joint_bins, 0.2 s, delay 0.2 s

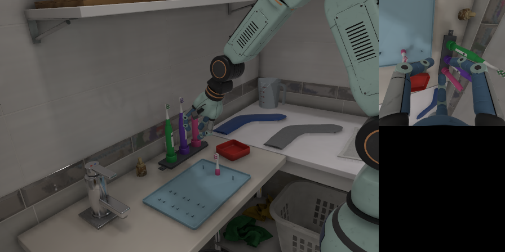R joints 0 12 120 5 12 16, 513 2 167, 48 2 -88, 82 -36 45, 37, tips 0 -27 147, 23 13 147, -23 13 147. Torso joints 292. Base. Camera -75 696 573, 61 -69 -39, -76 -65 -6

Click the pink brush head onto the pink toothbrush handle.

131 142 114 127 163 108 67 128 128 128 128 128 128 128 128 128 128 128 128 128
